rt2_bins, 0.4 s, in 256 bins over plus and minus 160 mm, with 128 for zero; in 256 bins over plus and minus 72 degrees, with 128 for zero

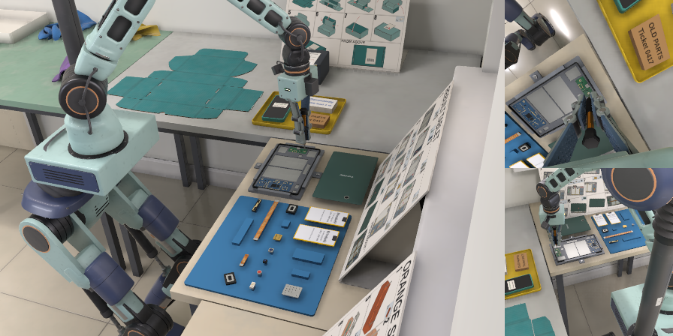R 474 271 843, 6 -2 -100, 27 96 0, 11. Base. Camera 889 -959 1642, -35 75 -57, 93 37 -8

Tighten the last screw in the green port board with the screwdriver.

0 130 130 127 128 128 43 244 128 128 128
